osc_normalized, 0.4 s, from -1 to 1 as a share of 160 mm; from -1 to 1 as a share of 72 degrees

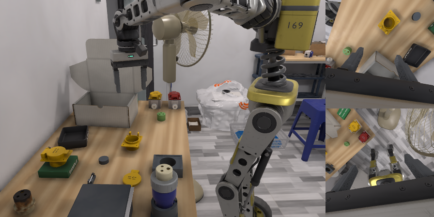R 340 -30 434, 0 0 -100, 0 -100 0, 110. L 367 415 190, 0 -1 -100, 65 76 -1, 74. Base. Camera -103 1046 449, 45 -80 -39, -87 -48 0

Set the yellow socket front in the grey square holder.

[0.000, 0.000, 0.000, 0.000, 0.000, 0.000, -1.00, -0.137, 0.244, -0.553, 0.002, 0.001, -0.290, -0.35, 0.000, 0.000, 0.000]
